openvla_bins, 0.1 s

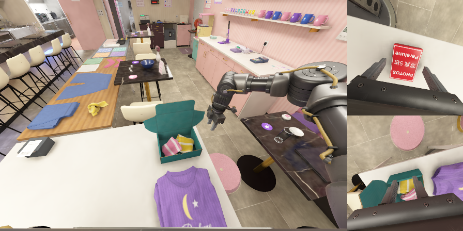R 224 61 696, -5 71 70, 18 69 -70, 40. L -443 579 449, 0 71 71, -98 15 -16, 98. Base. Head 0 45. Camera 756, 0 -71 -71

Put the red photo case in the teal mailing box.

128 128 128 128 128 128 92 128 130 130 128 128 128 226 128 128 128 128 128
